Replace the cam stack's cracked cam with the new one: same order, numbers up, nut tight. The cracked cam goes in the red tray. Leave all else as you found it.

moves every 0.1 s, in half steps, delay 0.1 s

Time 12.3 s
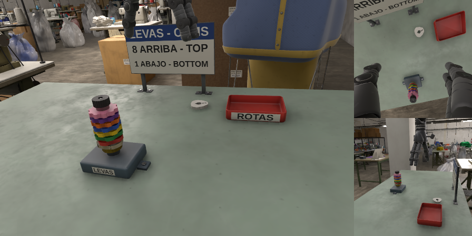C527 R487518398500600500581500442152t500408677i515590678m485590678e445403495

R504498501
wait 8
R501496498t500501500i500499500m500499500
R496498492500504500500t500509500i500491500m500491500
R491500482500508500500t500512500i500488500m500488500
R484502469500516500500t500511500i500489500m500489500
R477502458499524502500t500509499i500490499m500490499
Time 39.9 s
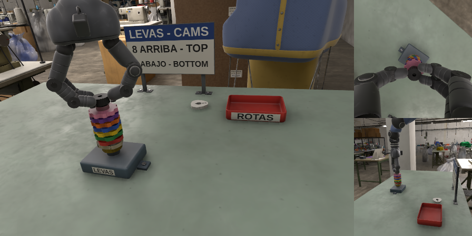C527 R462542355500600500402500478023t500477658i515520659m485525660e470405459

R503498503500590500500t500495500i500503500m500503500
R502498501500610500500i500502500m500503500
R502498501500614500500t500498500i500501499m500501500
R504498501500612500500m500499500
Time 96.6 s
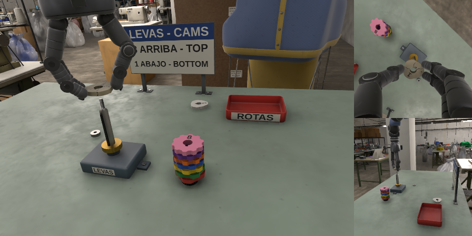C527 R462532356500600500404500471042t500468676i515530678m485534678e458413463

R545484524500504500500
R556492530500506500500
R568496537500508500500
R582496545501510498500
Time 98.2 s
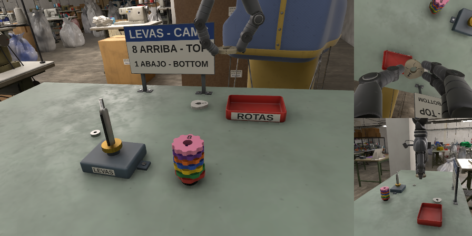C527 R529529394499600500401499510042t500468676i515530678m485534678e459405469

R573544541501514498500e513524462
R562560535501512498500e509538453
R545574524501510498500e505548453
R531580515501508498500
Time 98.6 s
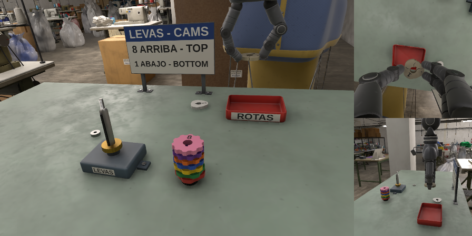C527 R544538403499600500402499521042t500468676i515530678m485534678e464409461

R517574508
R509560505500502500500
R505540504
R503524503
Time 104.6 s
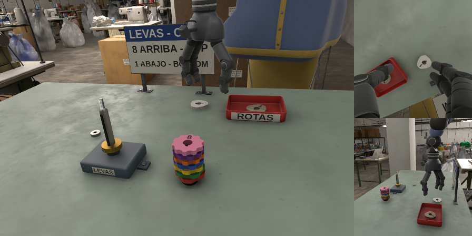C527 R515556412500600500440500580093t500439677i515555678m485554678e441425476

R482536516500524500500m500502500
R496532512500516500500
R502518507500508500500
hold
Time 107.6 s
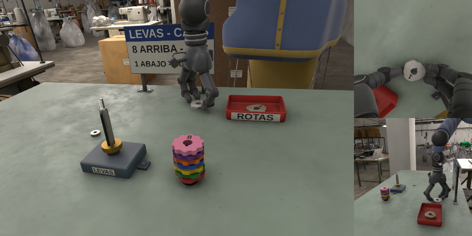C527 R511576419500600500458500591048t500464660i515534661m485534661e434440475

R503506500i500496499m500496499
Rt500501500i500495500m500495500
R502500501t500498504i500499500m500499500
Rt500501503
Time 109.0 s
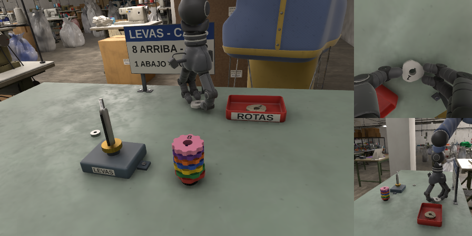C527 R511575419500600500458500591043t500466659i515531661m485531660e434439476

R503410500500486500500e508438535
R501400498500476500500e509434540
R496396492500468500500e510436542
R490398484502464501500e511440540
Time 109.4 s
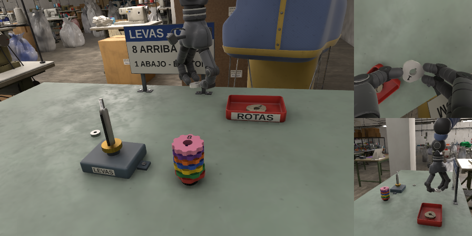C527 R511558419500600500450500587041t500467657i515531661m485531661e436427482

R478408467502458501500e511448534
R465420451502454501500t500506499e514456524
R452440435500452500500e514472508
R443460424500450500500e513484493
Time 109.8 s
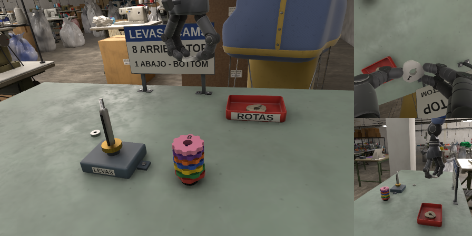C527 R506538412500600500426500567041t500467657i515531662m485531661e439415489

R439480417500448500500e516492480
R437492416499448502500
R435496414499448502500
R437498416499448502500
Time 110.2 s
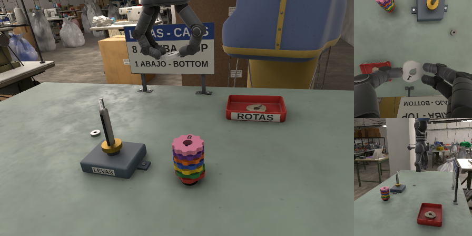C527 R492533395501600501406501535042t500467658i515531661m485531661e443412486

R438500414497452503500
R438500414497454503500e530500453
R435498414499460502500i500491496m500492496e534502448
R438498417499464502500e533508447
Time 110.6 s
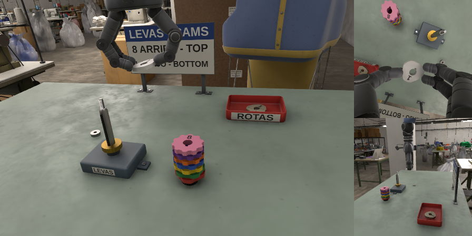C527 R478533377501600501400501500042t500467658i515531661m485531661e449412477

R445500425497474503500e529514449
R452502435497482503500e526516452
R463504450e519520461
R476508466e512520469
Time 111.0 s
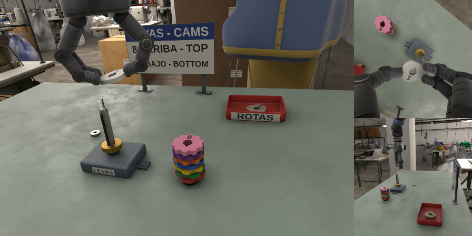C527 R466533361500600501402501479042t500467658i515531661m485530661e455413466

R487514482
R496518492
R501512498
R503502500
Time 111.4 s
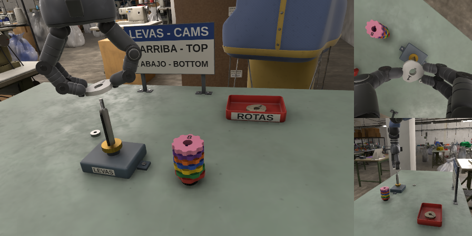C527 R461536355500600501402500478042t500467658i515531661m485530661e457416462

hold
hold
R502502501497498510500
R500508503495494519500
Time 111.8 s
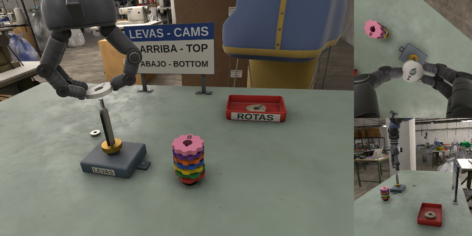C527 R461537355499600500402499478042t500467658i515531661m485530661e457416462

R502516504494496523500
R503520503494498521500
R503524503
R503524503499500504500t500506499
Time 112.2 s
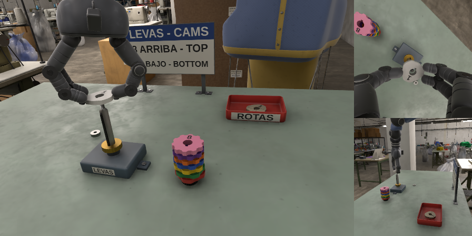C527 R461541355484599496404484476042t500467658i515531661m485530661e459414461

R502520501
R503514500
R504510501
R504508501
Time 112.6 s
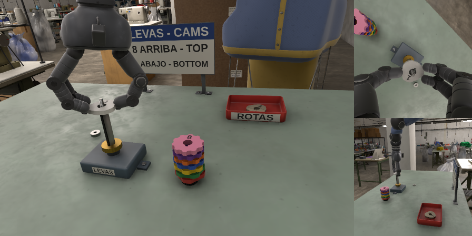C527 R460546356484599496404483476042t500466658i515530661m485530661e459417460

R503510500
R503510500
hold
hold
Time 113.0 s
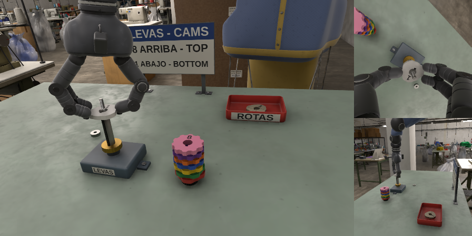C527 R461548356483599496404483476042t500466659i515530661m485530661e458418459

hold
R504506501
R504518501
R503532500
R503540500
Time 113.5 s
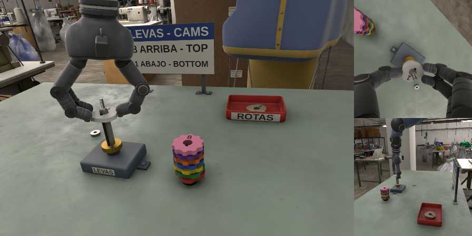C527 R461550356483599496404483476042t500466659i515530661m485530661e458419458

R503542500
R504540501
R504530501
R503518500
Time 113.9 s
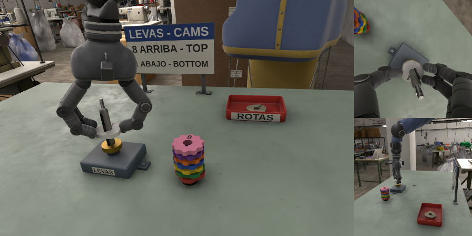C527 R461560356484599496404483476042t500466659i515530661m485530661e456425456

R503508500
hold
hold
hold
R504500501
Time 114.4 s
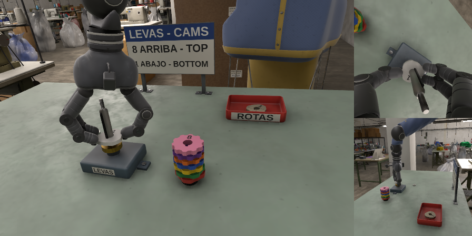C527 R461562356483599496404483476042t500466659i515530661m485530661e456427455

R504502501
R503506500
R503506500
R503504500
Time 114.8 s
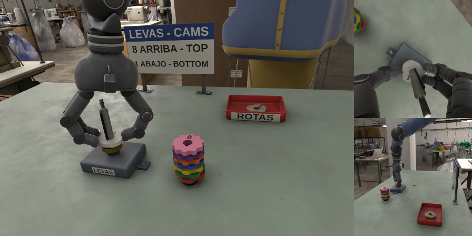C527 R461564356484599496404483476042t500466659i515530661m485530661e456427455

hold
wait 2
Rt500503500i500495498m500496499
R504496501t500501500i500499500m500499500
R504494501t500498500i500502500m500502500
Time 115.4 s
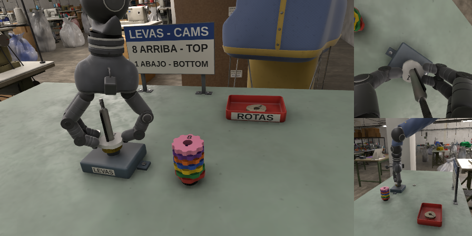C527 R461564356484599496404483476042t500466659i515530661m485530661e456428455

R503492500t500497500i500503500m500503500
R502490501t500496502i500504499m500504499
R502488501t500495505i500509507m500509507
R503484500501500496500t500490515i500514517m500514517
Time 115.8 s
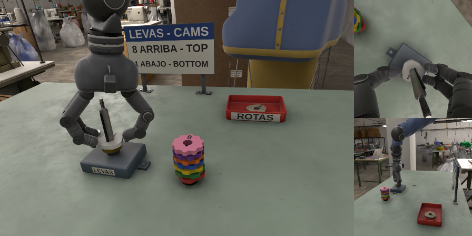C527 R461563355483599496404483476048t500463659i515533661m485533661e456427455

R504482501502500491500t500491516
R503478500503500490500m500506510
R503474500504500488500
R504472498503500487500
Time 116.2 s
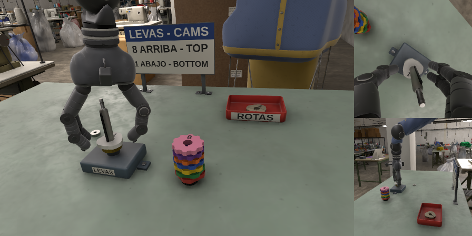C527 R461560356488599497404488476073t500452676i515547678m485547677e455426457

R504474501503500487500t500500499
R503476500503500490500
R503480500502500491500
R504488501502500494500
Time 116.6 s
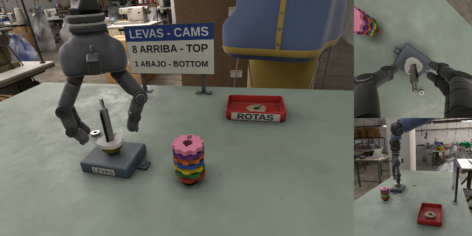C527 R461555355498600499403497476072t500452677i515547678m485547678e453426458

hold
hold
hold
Rt500497501i500502501m500502501
Rt500487504i500512503m500513503
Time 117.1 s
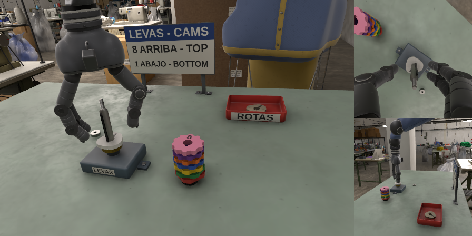C527 R462554355500600500403500476072t500452677i515547678m485547678e453426459

Rt500475504i500522503m500523503
Rt500465501i500536500m500536500
Rt500471498i500533497m500532497
R503496500m500522496
